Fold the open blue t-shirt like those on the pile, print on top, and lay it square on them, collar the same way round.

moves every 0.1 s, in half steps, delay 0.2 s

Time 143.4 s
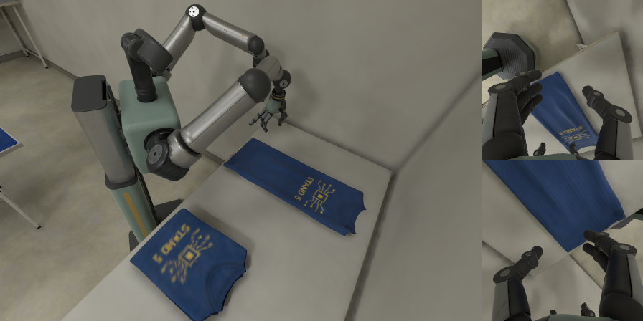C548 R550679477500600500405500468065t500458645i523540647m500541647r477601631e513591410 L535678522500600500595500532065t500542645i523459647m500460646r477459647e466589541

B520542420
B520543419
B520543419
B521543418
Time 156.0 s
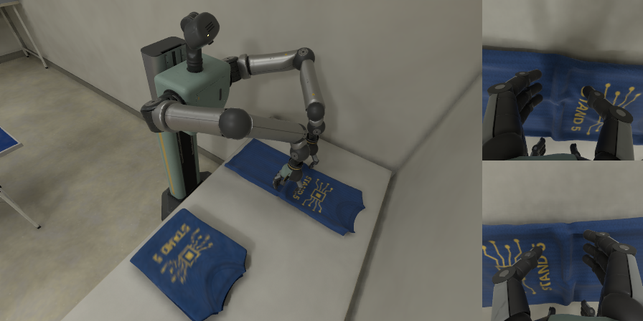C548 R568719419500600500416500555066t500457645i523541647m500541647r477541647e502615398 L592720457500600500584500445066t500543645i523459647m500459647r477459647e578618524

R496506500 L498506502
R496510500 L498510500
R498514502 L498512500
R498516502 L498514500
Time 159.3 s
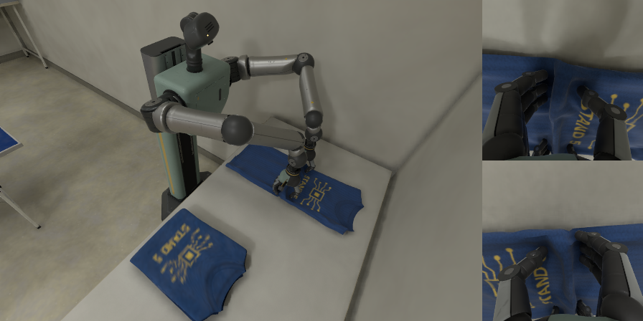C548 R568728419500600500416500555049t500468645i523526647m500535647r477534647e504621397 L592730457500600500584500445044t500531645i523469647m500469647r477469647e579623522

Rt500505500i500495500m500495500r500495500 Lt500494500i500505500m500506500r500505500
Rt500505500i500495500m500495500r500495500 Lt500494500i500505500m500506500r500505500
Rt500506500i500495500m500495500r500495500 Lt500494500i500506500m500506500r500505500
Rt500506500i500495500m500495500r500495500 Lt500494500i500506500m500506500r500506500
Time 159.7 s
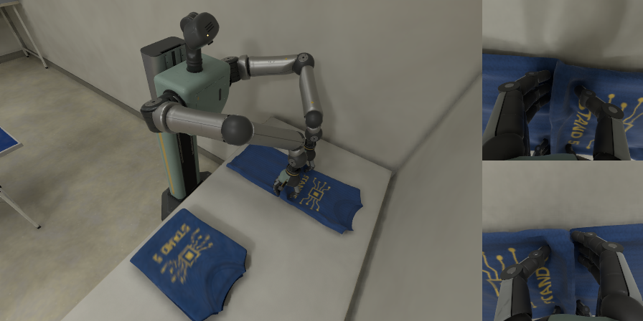C548 R568728419500600500416500555043t500471645i523521647m500532647r477532647e504621397 L592730457500600500584500445035t500527645i523474647m500474647r477473647e579623522

Rt500506500i500495500m500495500r500495500 Lt500494500i500506500m500506500r500506500
Rt500506500i500495500m500495500r500495500 Lt500494500i500506500m500506500r500506500
Rt500506500i500494500m500495500r500495500 Lt500494500i500506500m500506500r500506500
Rt500506500i500494500m500495500r500495500 Lt500493499i500506499m500507499r500506499
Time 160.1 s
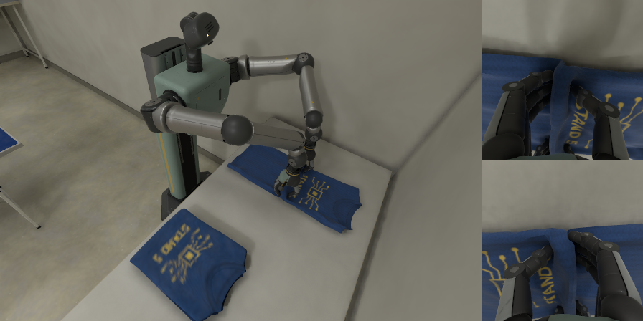C548 R568728419500600500416500555036t500476645i523517647m500529647r477529647e504621397 L592729457500600500584500445026t500522646i523478647m500478647r477478647e579623522

Rt500507500i500494500m500494500r500495500 Lt500493499i500506499m500507499r500506499
Rt500507500i500494500r500495500 Lt500493499i500506499m500507499r500506499
Rt500507500i500494500m500494500r500494500 Li500505500m500506500r500505500
Rt500507499i500493499m500494500r500494500 Lt500494500i500505500m500505500r500504500
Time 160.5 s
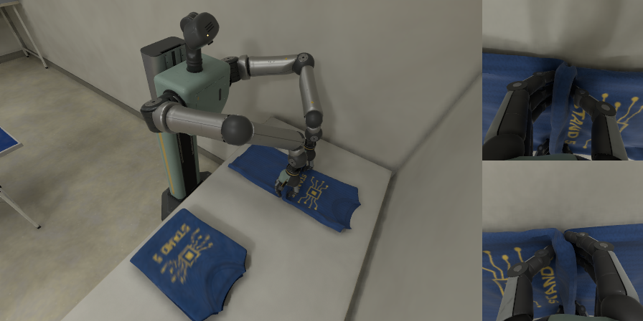C548 R568728419500600500416500555026t500481646i523511647m500525647r477525647e504621397 L592730457500600500584500445013t500516645i523484647m500485647r477484646e579623522

Rt500508499i500493499m500494500r500494500 Lt500494500i500505500m500506500r500504500
Rt500508499i500493499m500494500r500494500 Lt500494499i500506500m500507499r500505500
Rt500503499m500493499r500494499 Lt500498499i500506500m500507499r500505500
Rm500493499r500493499 Li500507500m500503499r500506500
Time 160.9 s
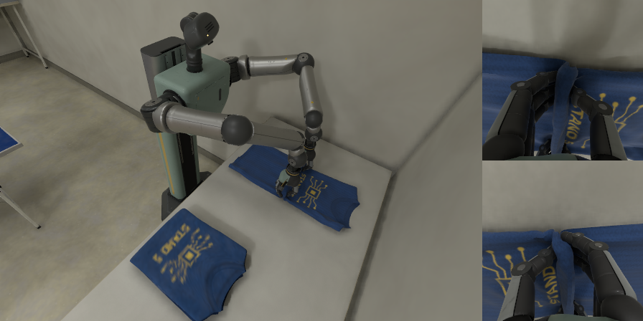C548 R568728419500600500416500555018t500486646i523505647m500521647r477521647e504621397 L592729457500600500584500445008t500513646i523488647m500488648r477487647e579622522

Rm500493499r500493499 Li500508499r500506500
Rm500493499 Li500508499r500507500
Rt500502499r500494500 Li500504499r500508499
Rm500498499r500494500 Lr500509498
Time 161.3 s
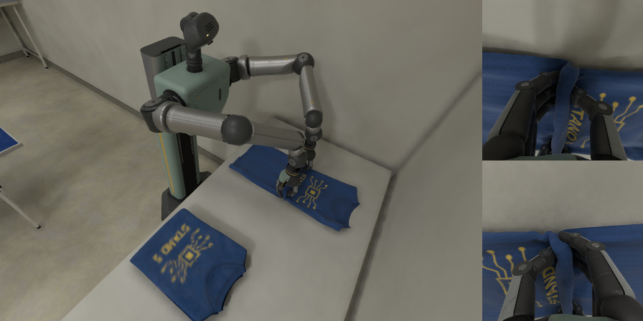C548 R568728419500600500416500555014t500486646i523503647m500518647r477516647e504621397 L592729457500600500584500445008t500515646i523492648m500489648r477491648e579622522

Lt500487494i500508496m500507497r500508496
Rt500506498i500497499m500497499r500497499 Lt500475488i500515493m500513494r500513493
Rt500518492i500491496m500490497r500491496 Lt500466480i500520490m500519491r500518490
Rt500528484i500485492m500484494r500485493 Lt500466480
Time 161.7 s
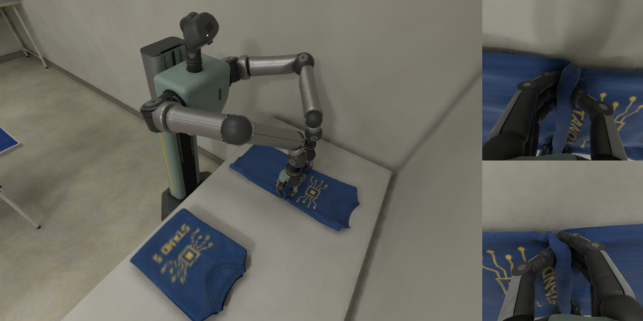C548 R568728419500600500416500554014t500485646i523502647m500517647r477514648e504621397 L592729457500600500584500445007t500515646i523494648m500490647r477495647e579623522

Rt500532480i500482490m500482493r500482492 Lt500467480
Rt500529482 Li500518491
Rt500527483i500487493
Ri500491495
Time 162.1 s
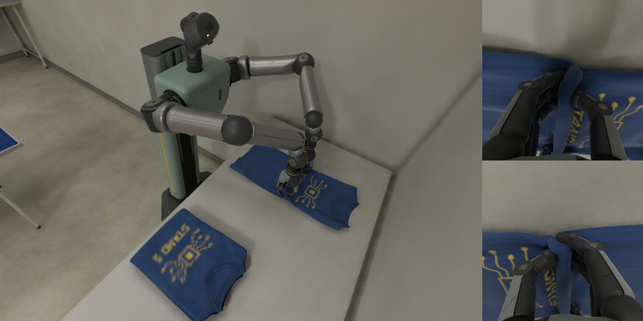C548 R568728419500600500416500554006t500492643i523495644m500516646r477509645e504621397 L593730457500600500584500445006t500513645i523495647m500490647r477496646e579623522

hold
hold
hold
Ri500498499m500481493
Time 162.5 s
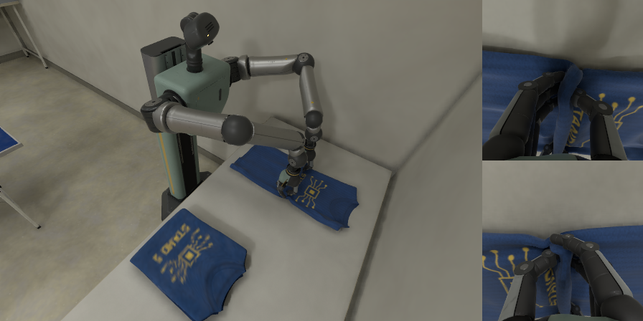C548 R568728419500600500416500554005t500494643i523488640m500516646r477509645e504621398 L593730457500600500584500445006t500513645i523495647m500490647r477496646e579622522

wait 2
R496500500 L498498500
R496496500 L498492500
R496490500 L498486500
R496482500 L498480502
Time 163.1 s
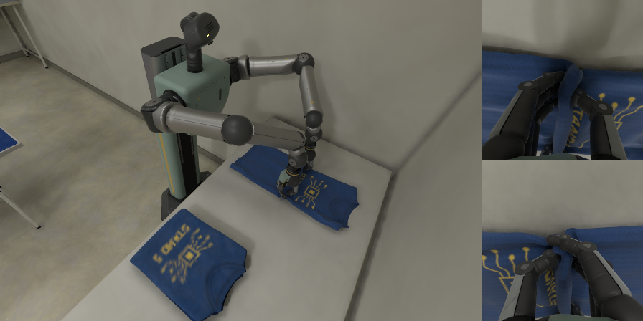C548 R568728419500600500416500554005t500494642i523486639m500517646r477508645e504621397 L593729457500600500584500445006t500513645i523496647m500490647r477496646e579622522

R496476500 L498474502
R498472500 L498472502
R498470498 L498472500
R498472498 L498472500
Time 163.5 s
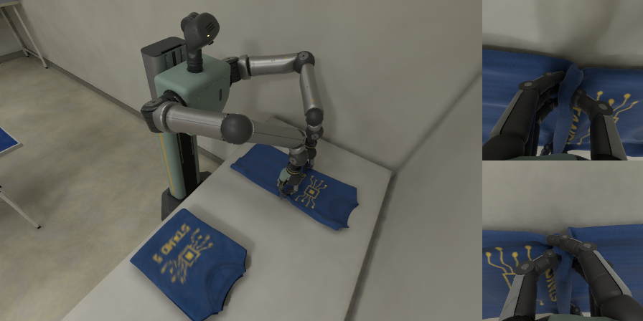C548 R568725419500600500416500555005t500495642i523486639m500517647r477508645e503619397 L593726457500600500584500445006t500513645i523496647m500490647r477496646e578620523

R498472500 L498470500
R498472500 L498470500
R498470500e496482506 L498470500
R498472500e496482506 L498472500
